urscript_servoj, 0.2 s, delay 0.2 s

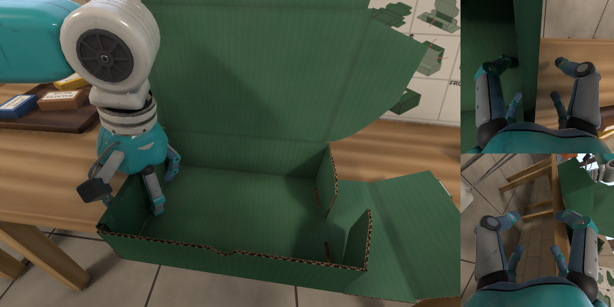R joints -19 49 -29 91 142 -53 -66, 218 -253 715, 31 93 -22, 88 -20 44, 75, tips 0 -44 124, 44 0 123, 0 45 123, -44 0 123. L joints 51 37 -70 109 56 -97 34, 363 174 780, 1 17 -99, -73 68 11, 75, tips 0 44 123, 44 0 122, 0 -44 123, -44 0 123. Torso joints 451. Base. Head 7 42. Camera 158 10 1051, 74 9 -67, 12 -99 0
servoj([-0.3308, 0.8467, -0.5117, 1.5919, 2.4774, -0.9209, -1.1549]) # right
rq_move(104) # right
set_thumb([0.000, -0.044, 0.124]) # right
set_index([0.044, 0.000, 0.123]) # right
set_middle([0.000, 0.045, 0.123]) # right
set_ring([-0.044, 0.000, 0.123]) # right
servoj([0.8854, 0.6516, -1.2178, 1.8959, 0.9771, -1.6936, 0.5998]) # left
rq_move(103) # left
set_thumb([0.000, 0.044, 0.123]) # left
set_index([0.044, 0.000, 0.122]) # left
set_middle([0.000, -0.044, 0.123]) # left
set_ring([-0.044, 0.000, 0.123]) # left
set_torso([0.451])
set_base([0.000, 0.000, 0.0000])
set_head([0.1217, 0.7313])

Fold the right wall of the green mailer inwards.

servoj([-0.4858, 1.1089, -0.3429, 1.9401, 2.4090, -0.7915, -1.2061]) # right
set_middle([0.000, 0.044, 0.123]) # right
set_ring([-0.045, 0.000, 0.123]) # right
servoj([0.8804, 0.6286, -1.2424, 1.8648, 0.9595, -1.6926, 0.6054]) # left
rq_move(80) # left
set_index([0.064, 0.000, 0.122]) # left
set_middle([0.000, -0.056, 0.124]) # left
set_ring([-0.045, 0.000, 0.124]) # left
set_base([0.000, 0.000, 0.0003])
